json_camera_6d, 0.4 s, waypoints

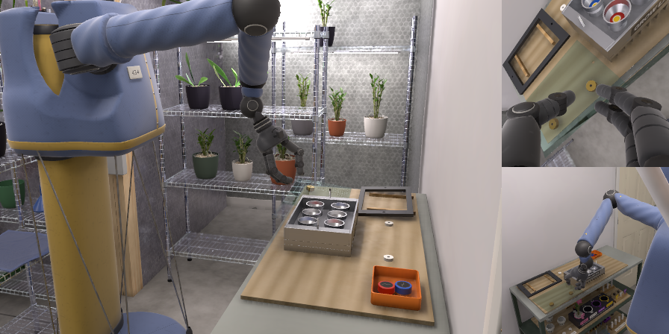R 140 24 1582, 52 85 7, -80 52 -32, 32, tips 0 -28 177, 15 26 178, -15 27 178. Base. Camera 551, -1 -97 -26
{"arm": {"position": [0.140, 0.024, 1.582], "rotation": [0.307, -0.107, -0.946, -0.796, 0.516, -0.316], "gripper": 0.032, "thumb": [0.000, -0.028, 0.177], "index": [0.015, 0.026, 0.178], "middle": [-0.015, 0.027, 0.178]}, "base": [0.000, 0.000, 0.000]}

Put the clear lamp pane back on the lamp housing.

{"arm": {"position": [0.124, 0.024, 1.640], "rotation": [-0.122, 0.118, -0.986, -0.753, 0.636, 0.169], "gripper": 0.033, "thumb": [0.000, -0.028, 0.177], "index": [0.015, 0.026, 0.179], "middle": [-0.015, 0.027, 0.178]}, "base": [0.000, 0.000, 0.000]}
